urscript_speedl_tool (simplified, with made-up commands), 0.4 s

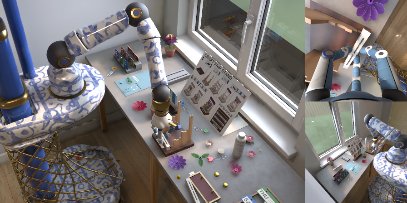R 46 1267 1113, 4 100 -6, -94 2 -33, 20, tips 0 -20 147, 16 9 146, -12 9 147. Base. Camera 1320, 0 69 73, 100 0 0

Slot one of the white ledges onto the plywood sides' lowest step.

speedl(in_tool([0.000, 0.000, 0.000, 0.00, 0.00, 0.00]), a=5)
rq_move(249)
set_thumb([0.000, 0.000, 0.000])
set_index([0.000, 0.000, 0.000])
set_middle([0.012, -0.007, 0.002])
set_base([0.000, 0.000, 0.000])
